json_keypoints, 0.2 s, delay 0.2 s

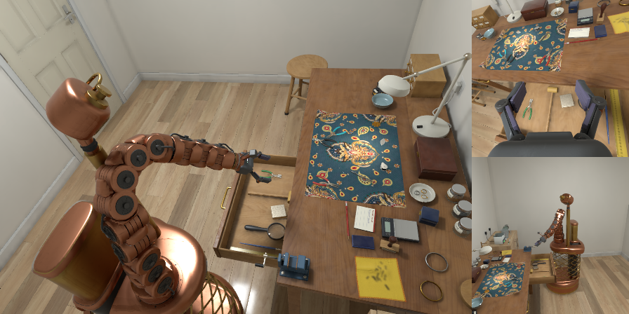R 390 459 324, 78 29 -56, 19 -95 -23, 87. Camera 587 -269 1256, -27 61 -74, 96 25 -15
{"arm": {"points": [297.1, 423.8, 390.7, 380.1, 509.8, 336.1, 400.5, 407.8, 311.3]}}

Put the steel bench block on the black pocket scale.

{"arm": {"points": [307.0, 424.2, 266.6, 382.4, 507.6, 198.7, 417.4, 406.5, 197.6]}}
